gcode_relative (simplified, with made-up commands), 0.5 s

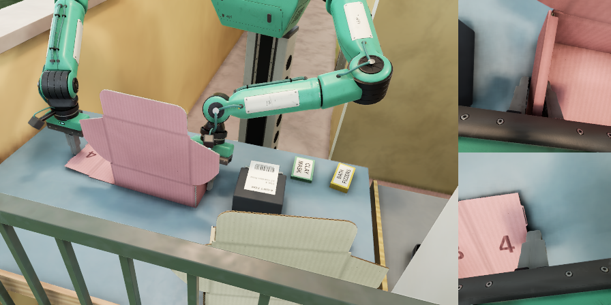R 719 -265 800, 1 0 -100, 16 -99 1, 0. L 655 132 800, 38 5 -92, 16 -99 1, 19. Base. Camera 1261 472 1461, -71 -32 -62, -45 89 6

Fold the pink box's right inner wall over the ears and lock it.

T1 G91 G1 X-6.2 Y25.5 Z43.7 A18.7 B-2.4 C-1.5 S0.2
T2 G91 G1 X0.0 Y-0.3 Z0.1
